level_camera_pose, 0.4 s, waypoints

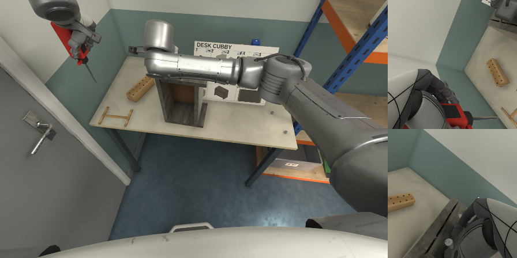R -100 470 584, 0 100 0, 9 0 100, 11, tips 17 32 122, 18 70 123, 7 48 70, -11 46 62. L -347 323 508, -53 85 4, -13 -3 -99, 36, tips 14 -24 134, 26 -76 136, 7 -75 135, -10 -74 131. Base. Head -5 56. Camera 1573, 0 83 56, 100 0 0
R475617396500600500509500600011t500500500i500500500m500500500r500500500 L413581377447585504487497401036t500500500i500500500m500500500r500500500 B500500500 E500500

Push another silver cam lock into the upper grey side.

Ri500500501m500500501 L413580377447585504487496401020t515449476i496533487m499513496r500509497
